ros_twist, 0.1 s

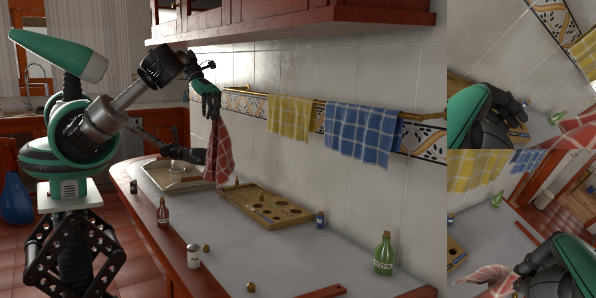R 459 -136 401, 9 -2 -100, 24 -97 5, 0, tips 14 48 123, 23 54 127, 4 52 126, -12 47 121, -28 49 109. L 492 13 200, -7 -99 -10, -100 7 1, 36, tips 15 -21 124, 21 -72 125, 4 -72 125, -13 -73 122, -28 -75 109. Base. Camera -86 -1313 591, 43 87 -23, 90 -45 -1

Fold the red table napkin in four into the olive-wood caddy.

right_twist: {linear: {x: -0.009, y: -0.002, z: -0.012}, angular: {x: 0.08, y: 0.07, z: -0.59}}
right_gripper: {position: 0.000}
right_thumb: {thumb_x: 0.000, thumb_y: 0.000, thumb_z: 0.000}
right_index: {index_x: 0.000, index_y: 0.000, index_z: 0.000}
right_middle: {middle_x: 0.000, middle_y: 0.000, middle_z: 0.000}
right_ring: {ring_x: 0.000, ring_y: 0.000, ring_z: 0.000}
right_little: {little_x: 0.000, little_y: 0.000, little_z: 0.000}
left_twist: {linear: {x: 0.004, y: -0.010, z: -0.006}, angular: {x: 0.00, y: 0.00, z: 0.00}}
left_gripper: {position: 0.036}
left_thumb: {thumb_x: 0.000, thumb_y: 0.000, thumb_z: 0.000}
left_index: {index_x: 0.000, index_y: 0.000, index_z: 0.000}
left_middle: {middle_x: 0.000, middle_y: 0.000, middle_z: 0.000}
left_ring: {ring_x: 0.000, ring_y: 0.000, ring_z: 0.000}
left_little: {little_x: 0.000, little_y: 0.000, little_z: 0.000}
cmd_vel: {linear: {x: 0.000, y: 0.000}, angular: {z: 0.00}}
